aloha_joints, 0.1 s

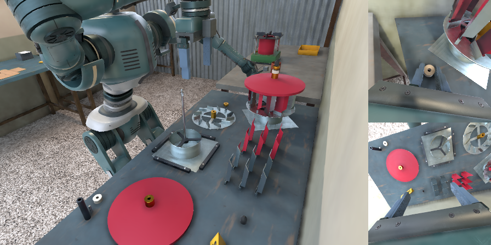R joints 122 32 -94 101 -60 97 -109, 401 -103 386, 0 1 -100, 2 100 1, 102. L joints 51 77 -92 61 -5 38 -105, 475 550 26, 67 -37 -65, -50 -87 -1, 26. Torso joints 406. Base. Camera 663 -596 561, -46 72 -52, 86 51 -6
[0.892, 1.341, -1.600, 1.067, -0.089, 0.657, -1.833, 0.24, 2.131, 0.563, -1.644, 1.762, -1.055, 1.691, -1.903, 0.93, 0.406, 0.000, 0.000, 0.000]

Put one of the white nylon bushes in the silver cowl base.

[0.951, 1.433, -1.616, 1.219, -0.205, 0.621, -1.757, 0.00, 2.114, 0.692, -1.653, 1.890, -1.059, 1.637, -1.800, 0.60, 0.406, 0.000, 0.000, 0.000]
